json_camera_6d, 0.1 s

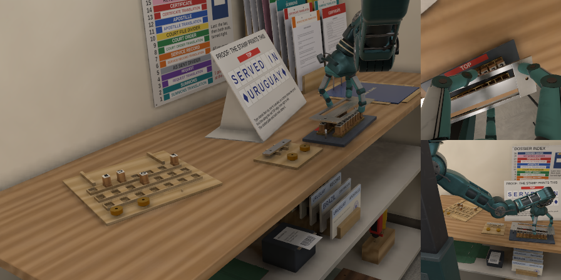R 400 -115 1536, 14 89 44, 99 -13 -4, 99, tips 0 -37 153, 55 32 152, -63 36 151. Base. Camera 519, -8 -94 -34
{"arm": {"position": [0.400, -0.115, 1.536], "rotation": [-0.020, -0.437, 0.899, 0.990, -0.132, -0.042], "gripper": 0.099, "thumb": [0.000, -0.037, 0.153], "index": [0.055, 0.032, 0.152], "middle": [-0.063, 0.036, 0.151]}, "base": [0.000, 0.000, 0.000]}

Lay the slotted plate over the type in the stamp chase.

{"arm": {"position": [0.396, -0.113, 1.537], "rotation": [-0.059, -0.492, 0.869, 0.996, -0.083, 0.021], "gripper": 0.084, "thumb": [0.000, -0.024, 0.150], "index": [0.055, 0.032, 0.152], "middle": [-0.043, 0.027, 0.153]}, "base": [0.000, 0.000, 0.000]}
